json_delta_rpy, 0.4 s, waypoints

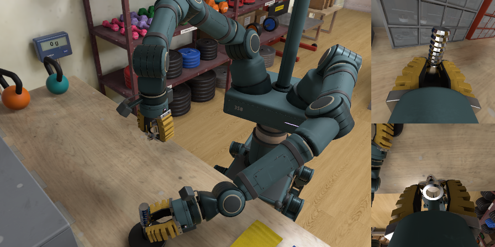R 664 -177 177, 0 0 -100, -13 -99 0, 47. L 837 -82 52, 70 -69 -17, -70 -71 0, 22. Camera 1149 197 647, -70 -41 -59, -51 86 1

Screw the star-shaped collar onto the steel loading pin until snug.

{"right": {"position": {"x": 0.0, "y": 0.4, "z": -0.1}, "rotation": {"roll": 0.0, "pitch": 0.0, "yaw": -0.1}, "grip": 0.43}, "left": {"position": {"x": -5.2, "y": -3.0, "z": 7.1}, "rotation": {"roll": 0.0, "pitch": 0.0, "yaw": -1.5}, "grip": 0.07}}
